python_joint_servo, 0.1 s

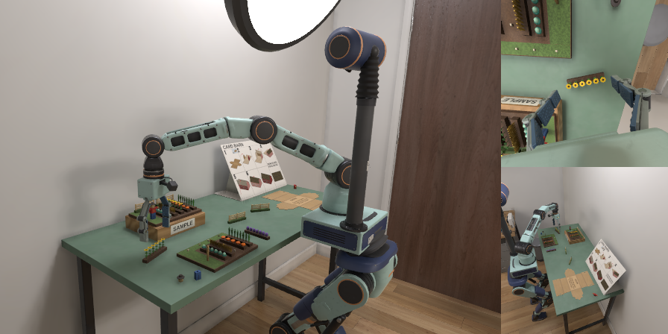R joints -54 59 2 45 -2 77 35, 419 548 88, 0 -1 -100, -34 94 -1, 115. Torso joints 287. Base. Camera -480 1224 554, 60 -77 -22, -79 -62 3
arm.servo_j([-0.943, 1.028, 0.031, 0.782, -0.029, 1.338, 0.619])
arm.gripper.move(0.115)
torso.move(0.287)
base.move(0.000, 0.000, 0.000)

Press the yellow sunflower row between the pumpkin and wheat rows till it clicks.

arm.servo_j([-0.947, 1.044, 0.022, 0.780, -0.023, 1.315, 0.661])
